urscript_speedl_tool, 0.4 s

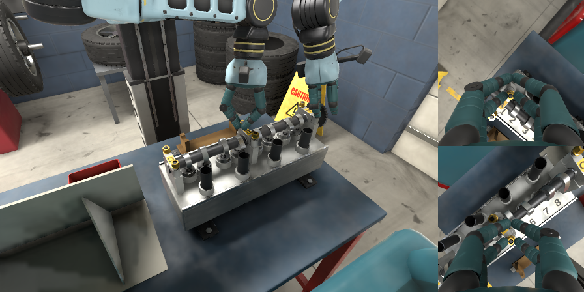R 50 315 436, -5 96 -28, -99 0 17, 0, tips 19 -7 129, 19 8 128, -19 12 130, -19 -12 130. L 253 315 486, 33 94 -12, -36 1 -93, 0, tips 19 8 128, 19 -5 127, -19 -13 130, -19 11 131. Base. Camera 509, 0 66 75, 100 0 0

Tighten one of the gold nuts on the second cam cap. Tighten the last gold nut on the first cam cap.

speedl(in_tool([-0.012, 0.028, -0.003, -0.59, 0.01, 1.90]), a=5) # right
rq_move(255) # right
set_thumb([0.000, -0.016, 0.009]) # right
set_index([0.000, 0.023, 0.011]) # right
set_middle([0.000, 0.023, 0.012]) # right
set_ring([0.000, -0.023, 0.012]) # right
speedl(in_tool([-0.013, 0.030, -0.002, -0.61, -0.09, 1.90]), a=5) # left
rq_move(255) # left
set_thumb([0.000, 0.023, 0.012]) # left
set_index([0.000, -0.032, 0.017]) # left
set_middle([0.000, -0.030, 0.018]) # left
set_ring([0.000, 0.033, 0.017]) # left
set_base([0.000, 0.000, 0.000])
